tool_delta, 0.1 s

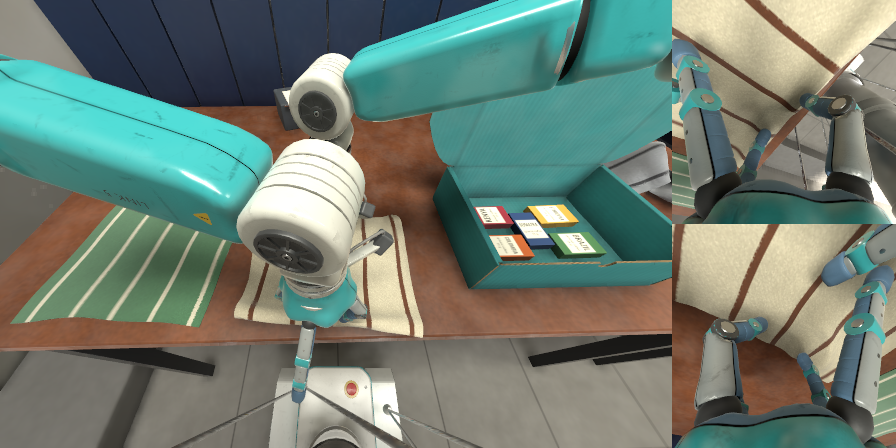R -9 324 266, 0 100 1, -97 0 22, 50, tips 0 -32 123, 92 0 112, 0 32 123, -95 0 110. L -21 325 98, -1 100 -1, 98 1 -22, 50, tips 0 32 123, 94 0 110, 0 -32 123, -96 0 108. Base. Head 0 52. Camera 352, 0 79 61, 100 0 0

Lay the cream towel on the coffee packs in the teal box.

R500500502500500500501i504500496m500500500r498500499 L500500502500500500501t500500500i503500497m500500500r500500499 B500500500
